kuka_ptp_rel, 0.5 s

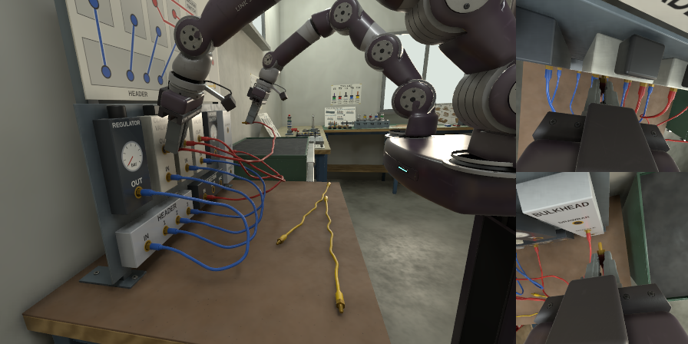R joints 19 33 -1 88 14 38 -29, 582 -336 280, 43 1 -90, 1 -100 0, 11. L joints 0 35 10 73 17 38 -8, 636 146 255, 43 -18 -89, 1 -98 21, 11. Torso joints 767. Base. Camera 335 647 330, 22 -94 -25, -98 -21 -4

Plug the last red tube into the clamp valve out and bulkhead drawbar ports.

R: PTP_REL {A1 -0.10, A2 0.53, A3 -0.09, A4 -0.59, A5 -0.20, A6 0.23, A7 0.27}
R: GRIP(0.0)
L: PTP_REL {A1 0.12, A2 4.21, A3 -1.81, A4 -5.10, A5 -0.58, A6 2.77, A7 0.87}
L: GRIP(0.0)
SET_base({forward -0.3, left 0.0, turn_left 0.01})
